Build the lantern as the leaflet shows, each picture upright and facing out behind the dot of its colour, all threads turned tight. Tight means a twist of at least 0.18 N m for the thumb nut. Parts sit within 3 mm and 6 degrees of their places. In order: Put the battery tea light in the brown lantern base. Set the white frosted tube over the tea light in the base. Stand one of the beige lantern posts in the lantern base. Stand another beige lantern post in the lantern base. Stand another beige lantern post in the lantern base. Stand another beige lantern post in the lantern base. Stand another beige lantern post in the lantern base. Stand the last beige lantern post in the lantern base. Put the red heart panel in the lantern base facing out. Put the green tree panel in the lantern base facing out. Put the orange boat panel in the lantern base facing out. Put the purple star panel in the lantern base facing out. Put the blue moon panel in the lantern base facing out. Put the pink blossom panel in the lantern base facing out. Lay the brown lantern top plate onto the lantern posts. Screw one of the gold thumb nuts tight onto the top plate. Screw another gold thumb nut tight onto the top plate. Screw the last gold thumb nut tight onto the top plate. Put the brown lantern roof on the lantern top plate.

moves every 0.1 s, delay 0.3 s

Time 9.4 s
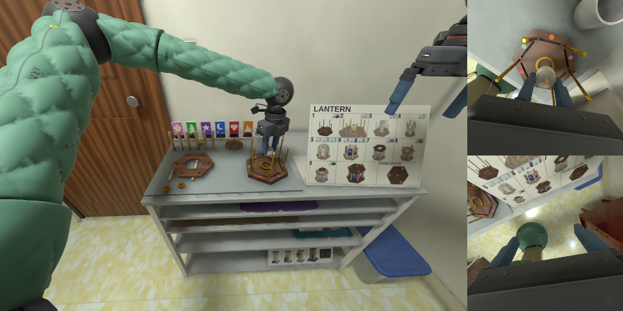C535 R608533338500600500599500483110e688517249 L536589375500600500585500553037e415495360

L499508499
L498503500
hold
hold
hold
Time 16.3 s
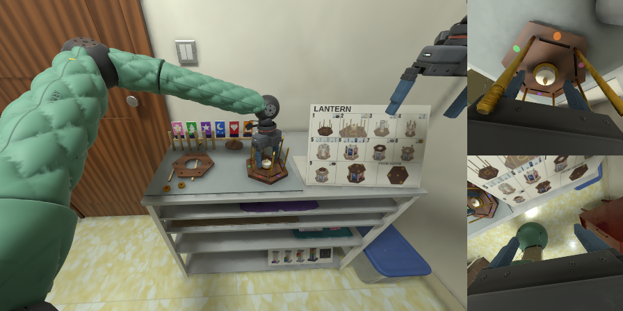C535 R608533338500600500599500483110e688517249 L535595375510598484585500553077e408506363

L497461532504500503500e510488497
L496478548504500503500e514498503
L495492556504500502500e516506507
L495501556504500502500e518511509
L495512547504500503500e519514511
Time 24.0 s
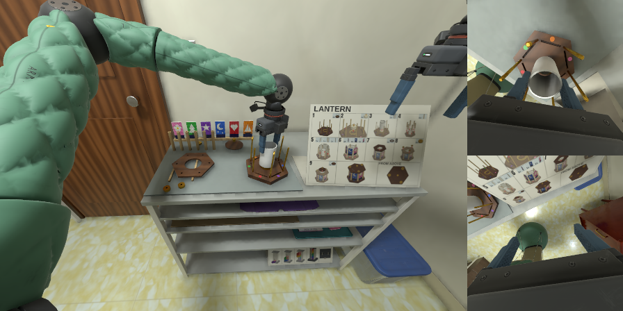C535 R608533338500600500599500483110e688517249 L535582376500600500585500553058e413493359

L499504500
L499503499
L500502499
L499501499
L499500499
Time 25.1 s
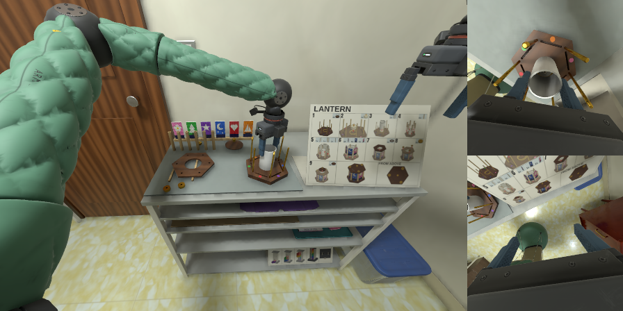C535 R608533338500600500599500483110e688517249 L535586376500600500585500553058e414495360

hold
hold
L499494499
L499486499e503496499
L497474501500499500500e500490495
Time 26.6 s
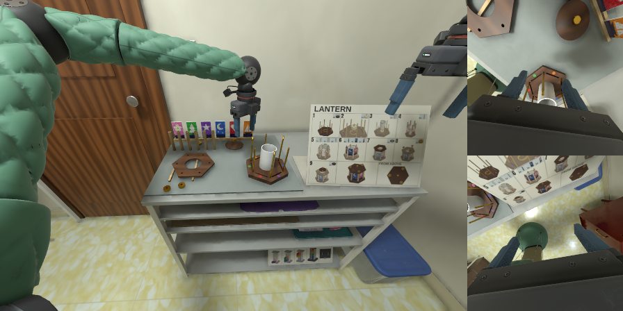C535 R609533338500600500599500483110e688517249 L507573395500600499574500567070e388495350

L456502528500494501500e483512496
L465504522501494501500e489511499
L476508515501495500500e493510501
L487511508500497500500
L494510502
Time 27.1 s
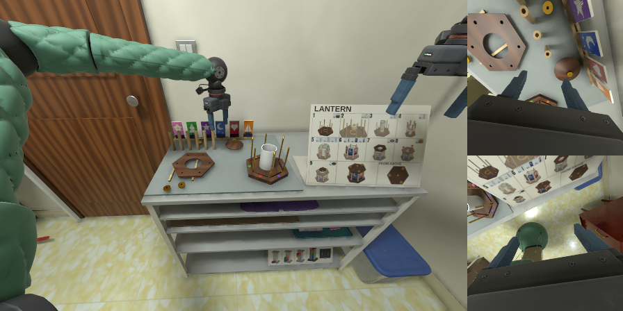C535 R609533338500600500599500483110e688518248 L481575412500600500564500577070e374500345

L498507500
hold
hold
hold
hold
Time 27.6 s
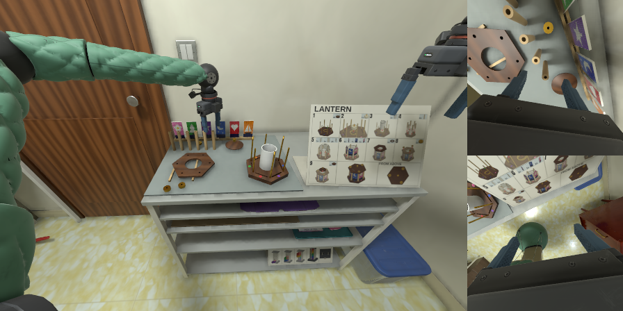C535 R609533338500600500599500483110e688518248 L476580416500600500561500579070e372503346

hold
L500503499500500500462
L500508498
L499514498
L499517499e505507507
L499513499
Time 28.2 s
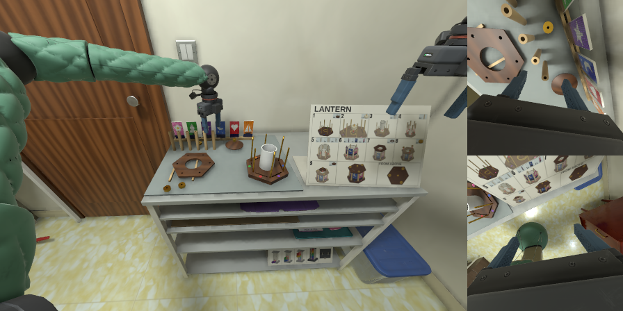C535 R609533338500600500599500483110e688518248 L477583416500600500561500579058e372504346

L499508499
L499504499
hold
hold
hold
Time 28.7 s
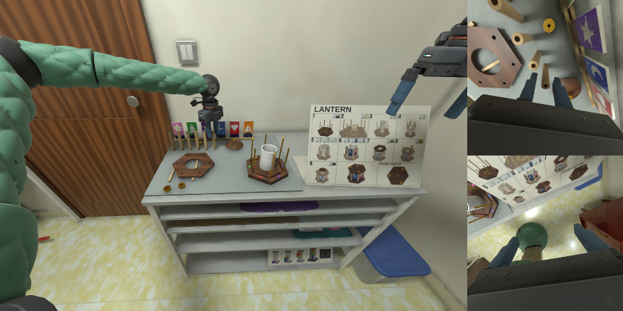C535 R609533338500600500599500483110e688518248 L477589415500600500561500579032e372506348

L499499499501500500478
hold
hold
hold
hold
L499498499500500500496
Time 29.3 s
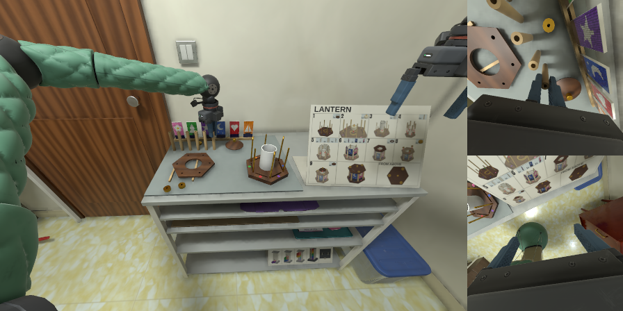C535 R609533338500600500599500483110e688518248 L477589415500600501561500579014e372506347

L499494499500500500505
L499486500
L498476500
L499466499e504490497
L500456498e506484496
L500446498e507482495
L509443493e512480497
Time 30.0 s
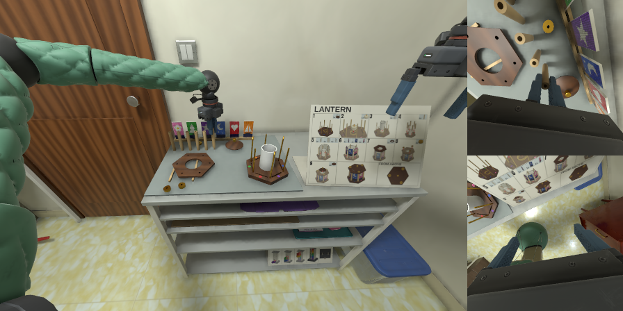C535 R609533338500600500599500483110e688518248 L477581416500600501561500579014e372503345

L523450484e519479500
L537464475e526480505
L547481468e531484509
L552491466e535486511
L552495466e537488512
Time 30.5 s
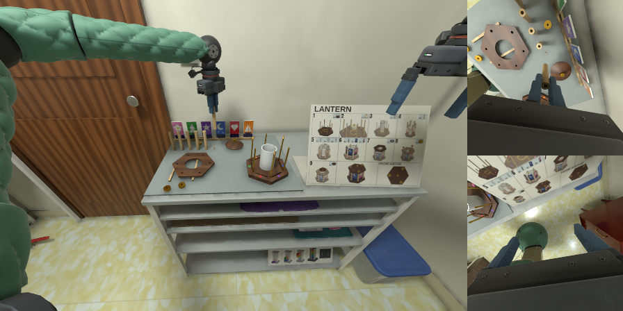C535 R609533338500600500599500483110e688518249 L484555411500600501561500579014e378491343

L551495465e538488511
L551495464e540488510
L551495465e542489510
L551495466e544490509
L550495466e545491508
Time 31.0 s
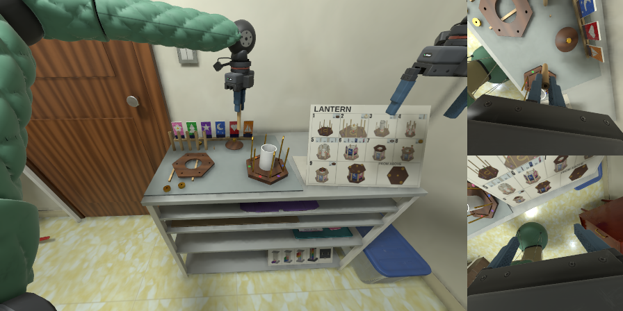C535 R609533338500600500599500483110e688518249 L515551391499600501561500579014e397481346

L547495468e544492506
L541495472e540493505
L535496475e536496504
L526500481e529500505
L516509488e520505507
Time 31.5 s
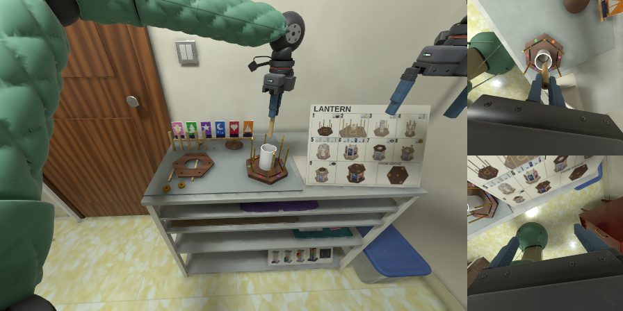C535 R608533338500600500599500483110e687517249 L540549375499600501561500579014e418474348

L507513494e513507507
L500510498e507507506
L499505499e505506505
hold
L499499499
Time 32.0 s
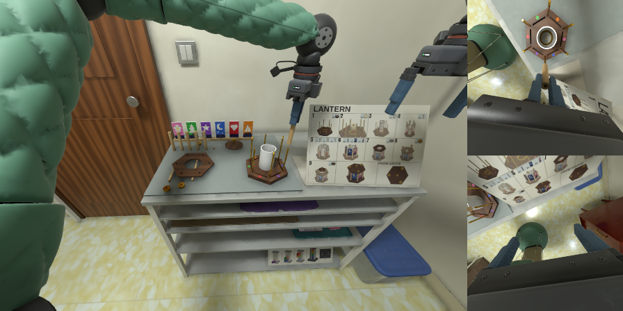C535 R608533338500600500599500483110e687517249 L550553368500600500561500579014e426474349

hold
hold
hold
L498501499
L498503499
L498505499
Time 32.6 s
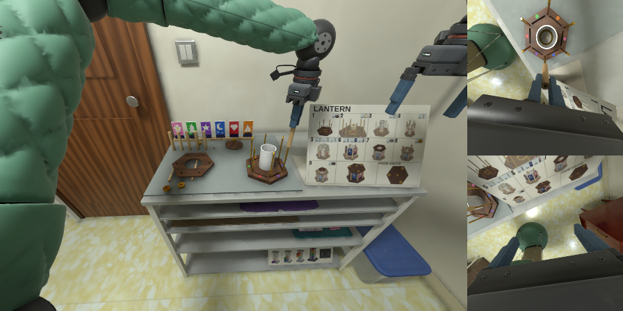C535 R608533338500600500599500483110e687517249 L550554368500600500561500579014e427474350

L498504499
L499502499
L499500499
hold
hold
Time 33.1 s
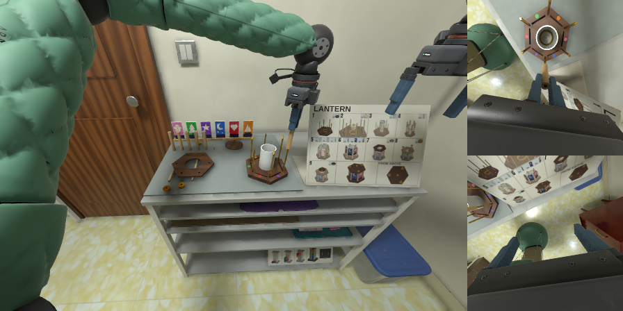C535 R608533338500600500599500483110e687517249 L550556368500600500561500579014e426475350

L499507499
L499517500e507510508
L499528500e509513510
L499535499e509516512
L499536499e510517513
L498533499e510517512
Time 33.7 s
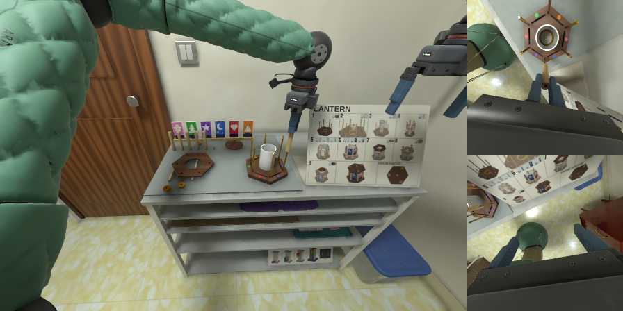C535 R608533338500600500599500483110e687517249 L550562368500600500561500579014e428478352

L499526499e509515510
L499521499e508514509
L499514499e507511507
L499507499e506508505
L499502499e505506504
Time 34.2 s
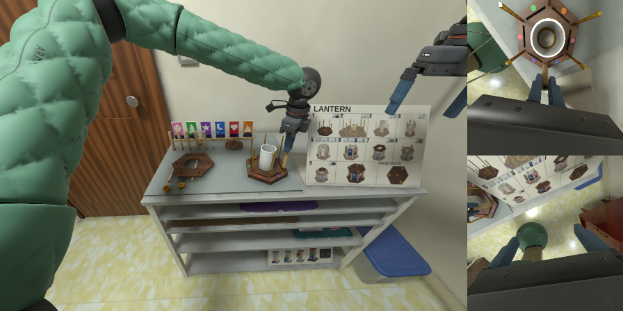C535 R608533338500600500599500483110e687517249 L550581368500600500561500579014e430484357

Le504505504
hold
hold
L499499499500500500519
hold
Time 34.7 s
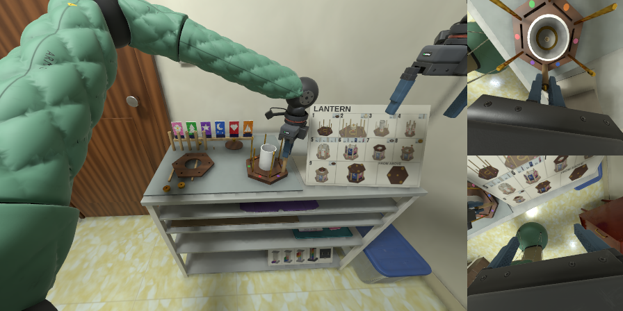C535 R608533338500600500599500483110e687517249 L550584368500600500561500579014e431485357

hold
hold
hold
L499498499
L499497499
L499490499
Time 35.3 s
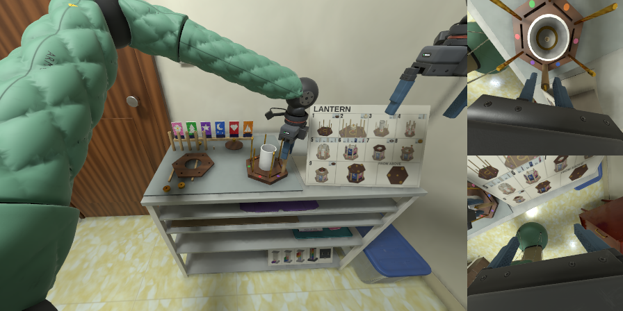C535 R608533338500600500599500483110e687517249 L550584368500600500561500579033e431485357

L499480499
L498465499e498491494
L494455502e493487491
L477465512e478495494
L457486523e464506498
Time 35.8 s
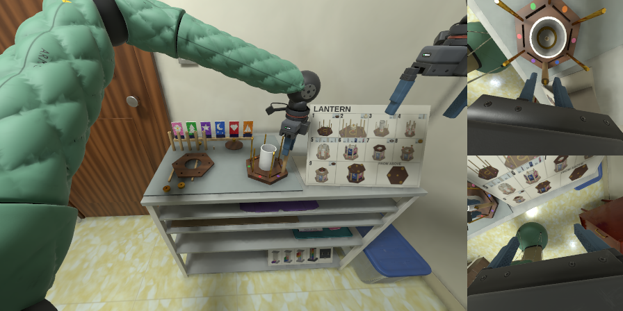C535 R608533338500600500599500483110e687517249 L550575368500600500561500579033e429482355

L447500529e457513500
L445504530e457516500
L446505529e460517499
L446505528e460517497
L446505528500500500500e462517496
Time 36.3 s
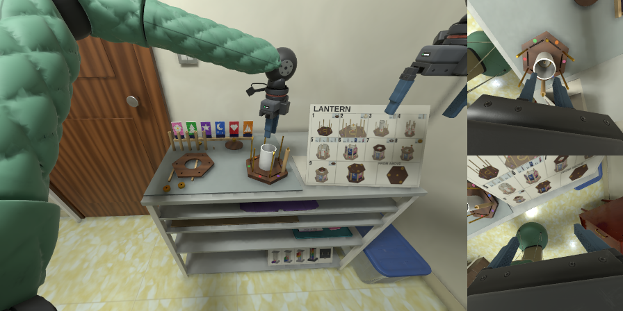C535 R608533338500600500599500483110e688517249 L529567380500600500561500579033e408483352

L445505530e463518495
L445505530e465518494
L445505529e468518493
L446505529e471518493
L446505529e472518493
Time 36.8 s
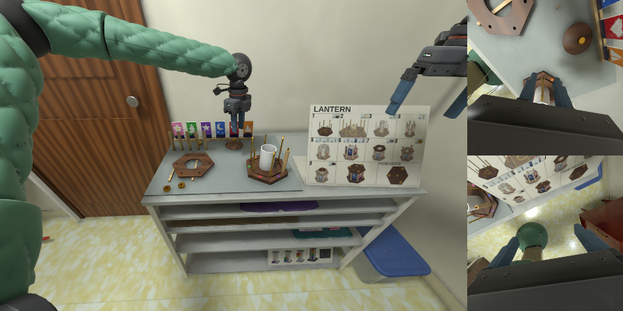C535 R609533338500600500599500483110e688518249 L499571397500600500561500579033e384491347

L452504526e478516495
L457504523e482515496
L468508517e489513499
L477512512e495511502
L488512506
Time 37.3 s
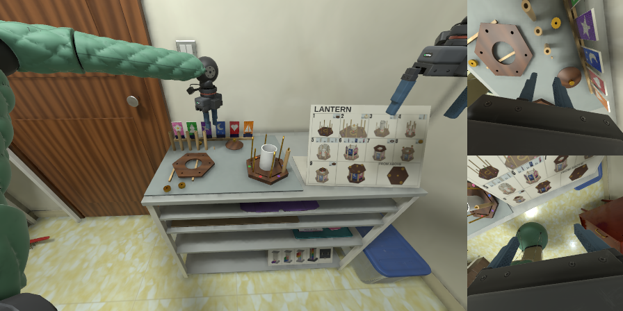C535 R609533338500600500599500483110e688518248 L473574412500600500561500579033e368500341

L496509501
L499504499
hold
hold
hold
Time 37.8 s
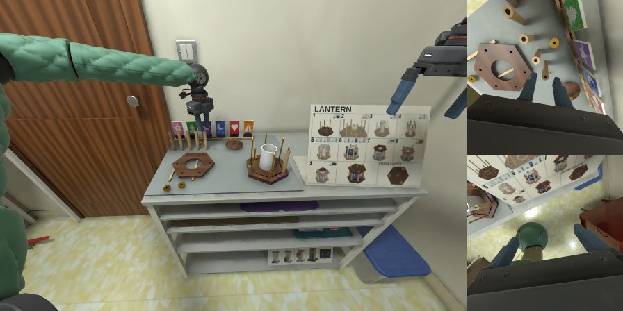C535 R609533338500600500599500483110e688518248 L466580415500600500561500579033e365503341

hold
L499503499
L499509499
L500514499
L500516499
L499513499e506505507
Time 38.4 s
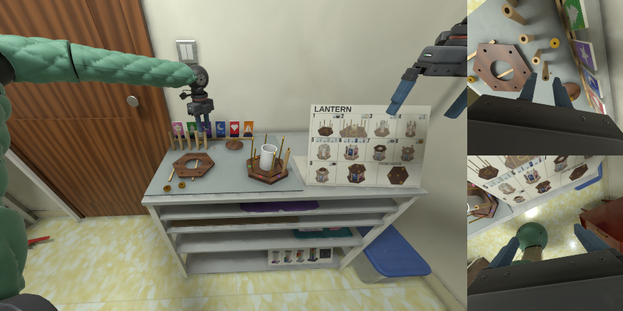C535 R609533338500600500599500483110e688518249 L466582415500600500561500579033e365504341

L499508499
L499503499
hold
hold
L499499500500500500478
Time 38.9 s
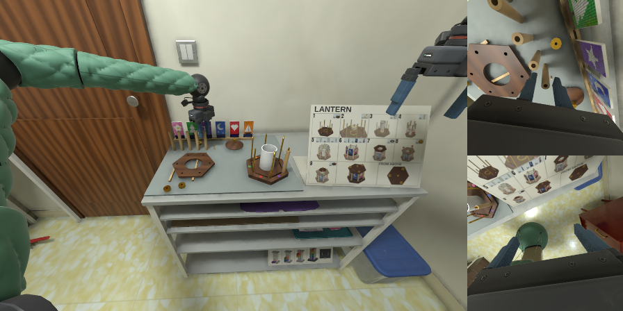C535 R609533338500600500599500483110e688518248 L467589415500600500561500579033e366506343

hold
hold
hold
L499497499
L499490499
L501482498500500500495
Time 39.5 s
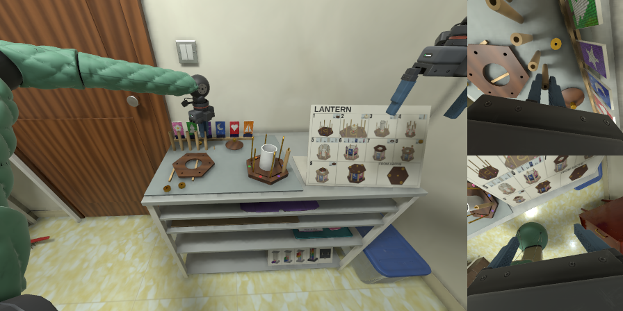C535 R609533338500600500599500483110e688518248 L467589415500600500561500579014e366506343

L507477496
L517475493e515489505
L533475487e525484509
L547475482e534482514
L553476480e538483515
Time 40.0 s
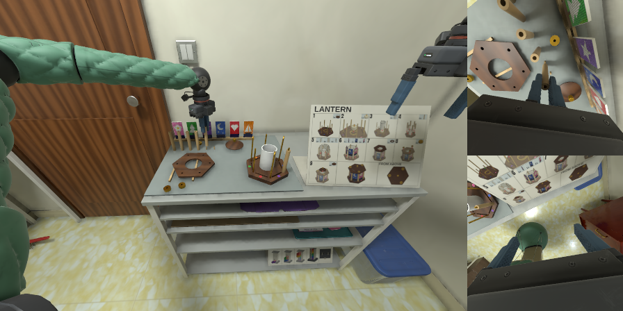C535 R609533338500600500599500483110e689518248 L472578413500600500561500579014e368502342

L555476479e541483515
L554475479e542484513
L552475480e542484512
L554475480e545485512
L552476480e545486510
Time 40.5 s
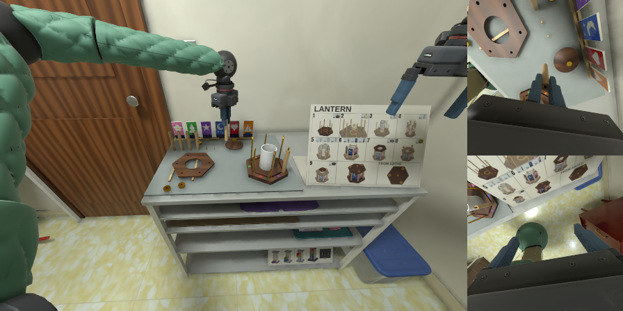C535 R609533338500600500599500483110e688518249 L498567404499600500561500579014e386491348

L554475479e548486508
L554475480e549488507
L550476481e547490506
L545479482e543492504
L540481484e540493503
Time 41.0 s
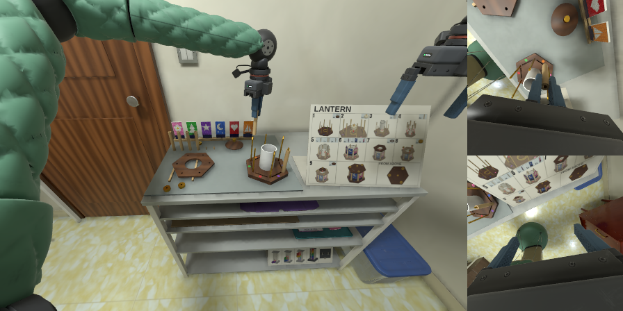C535 R609533338500600500599500483110e688517249 L529554393499600500561500579014e410480351

L532487487e534497504
L520499491e523503506
L509512495e515508508
L502513499e508510507
L499508499e506508506
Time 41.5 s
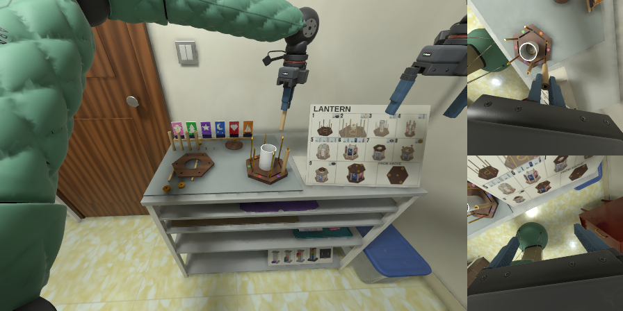C535 R608533338500600500599500483110e687517249 L549547385499600500561500579014e427476351

hold
L499499498
hold
hold
L499499500
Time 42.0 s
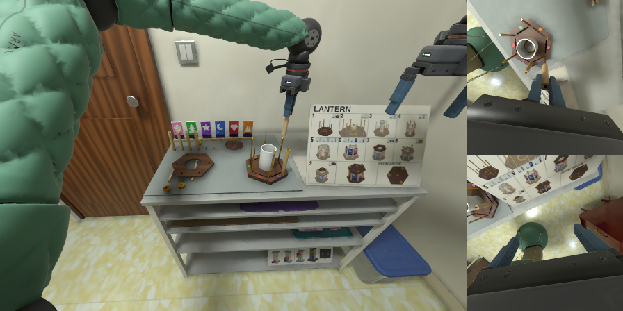C535 R608533338500600500599500483110e687517249 L550551385500600500561500579014e428477352

hold
hold
hold
L498501499
L498503499
L498505499
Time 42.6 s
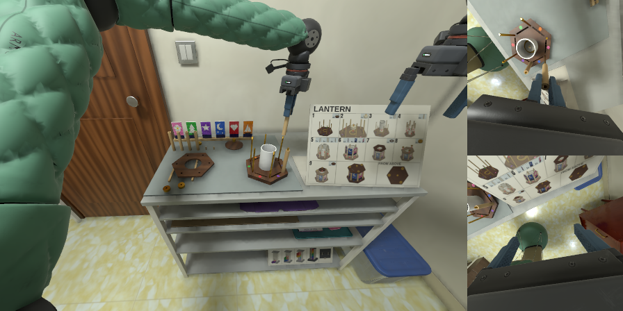C535 R608533338500600500599500483110e687517249 L550552385500600500561500579014e428478352

L499504499
L499502500
hold
hold
hold
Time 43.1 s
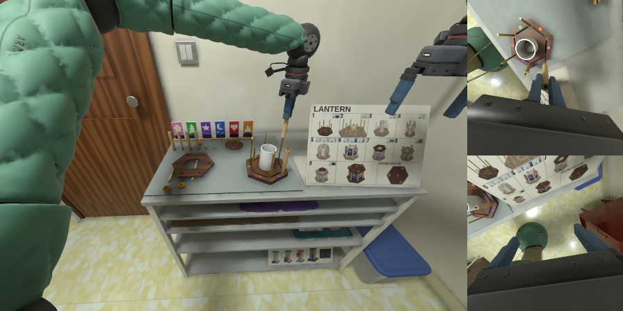C535 R608533338500600500599500483110e687517249 L549554385500600500561500579014e428479353

L499507499500500499500
L498518499e505510507
L498530499e507514509
L499537499e508518512
L499540499e509520513
L499537499e509519513
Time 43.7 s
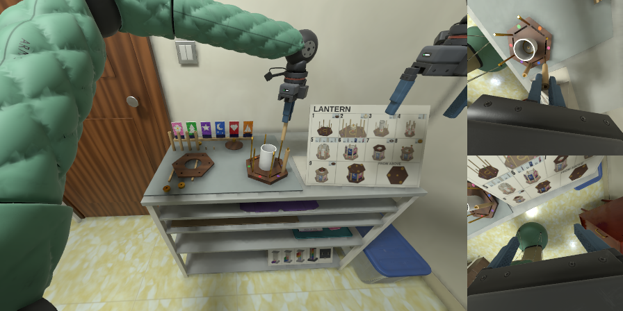C535 R608533338500600500599500483110e687517249 L549562385501600500561500579014e428481355

L499531499e508517511
L499522499
L499514499
L499508499
hold
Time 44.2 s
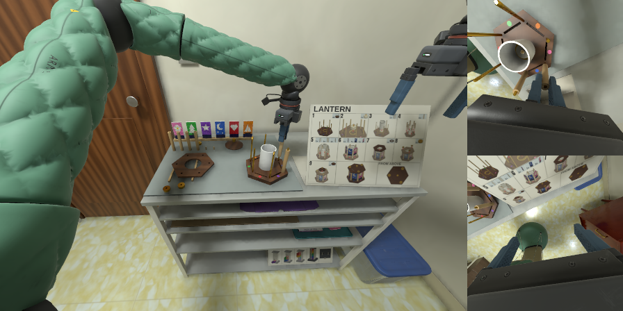C535 R608533338500600500599500483110e687517249 L549580385501600500561500579014e430489359

hold
hold
L499499499500500500518
hold
hold
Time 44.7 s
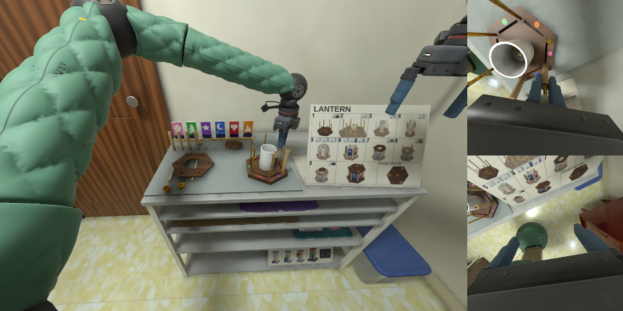C535 R608533338500600500599500483110e687517249 L549584385501600500561500579014e430490360

hold
L498494499
L498486499
L499472499e502492496
L498456500e500486492
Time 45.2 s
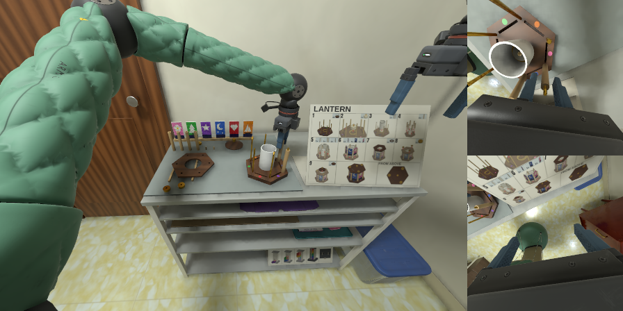C535 R608533338500600500599500483110e687517249 L549582385500600500561500579032e430490360

L485457504e488489492
L462476510e470499495
L445494516e457507497
L439503519e455512497
L439505519e455513496
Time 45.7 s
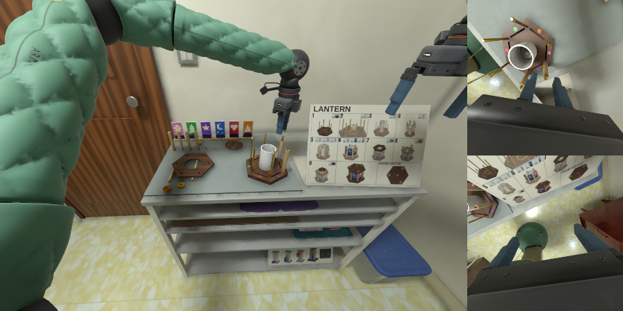C535 R608533338500600500599500483110e687517249 L541566388500600500561500579032e421483355

L441505518e457514494
L441504516e458515493
L440504517e458516491
L440505518e461515490
L439506518e462517489
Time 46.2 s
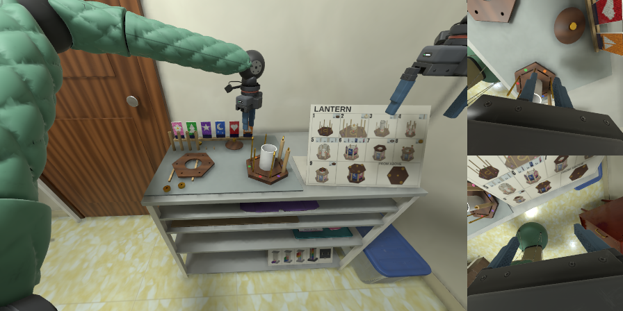C535 R609533338500600500599500483110e688518249 L509569398501600500561500579032e394489350

L441505518e465517489
L440505518e466517488
L444504516e470516489
L449504515e475516490
L459507512e482514493
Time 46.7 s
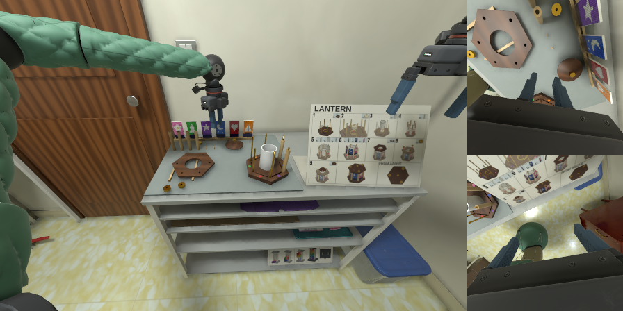C535 R609533338500600500599500483110e688518249 L477573408501600500561500579032e370497341

L468511509
L481512505
L491510502
L497506500
hold
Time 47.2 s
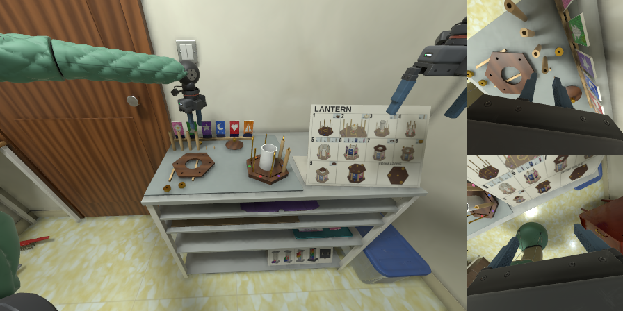C535 R609533338500600500599500483110e689518249 L457579415501600499561500579032e359504336

L500499499
hold
hold
hold
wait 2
L500499499
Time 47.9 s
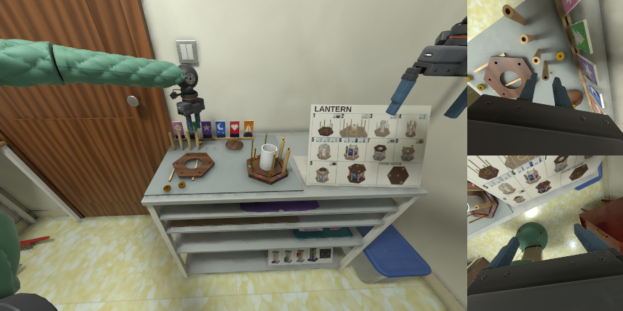C535 R609533338500600500599500483110e688518249 L457580415500600500561500579032e358505336

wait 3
L500503499
L500508499
L500514499e506504507
L499517499
L499513499
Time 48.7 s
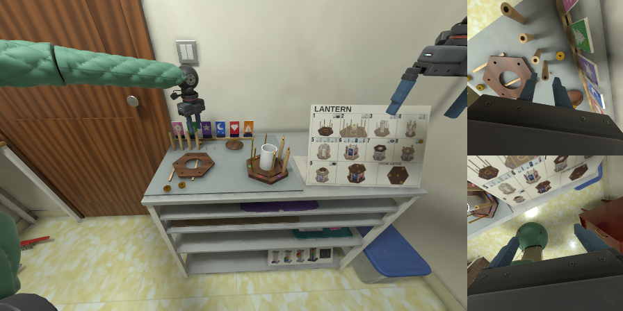C535 R609533338500600500599500483110e688518249 L457583415501600500561500579032e358505337

L499508499
L499503499
hold
hold
L500499499500500501478
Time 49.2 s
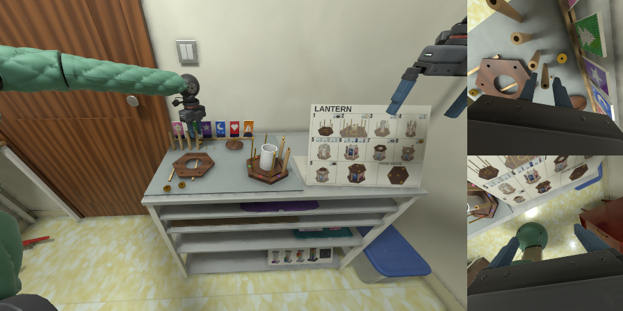C535 R609533338500600500599500483110e688518248 L457588415501600500561500579032e359507338

hold
hold
hold
L499497499
L499491499501500499496
L500484498501500499505
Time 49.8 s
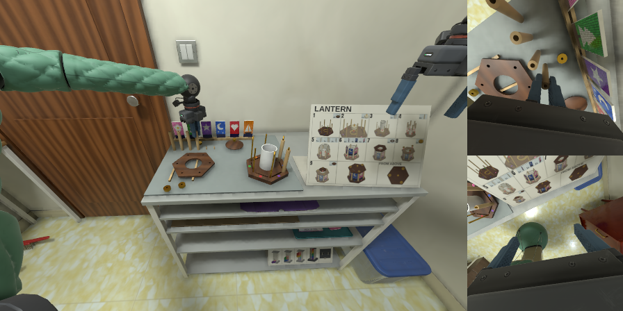C535 R609533338500600500599500483110e688518249 L457588415500600500561501579014e359507338

L505478495500500500500e507491502
L513475490e511487503
L527475480e516486506
L539478471e520485508
L544478468e525482510
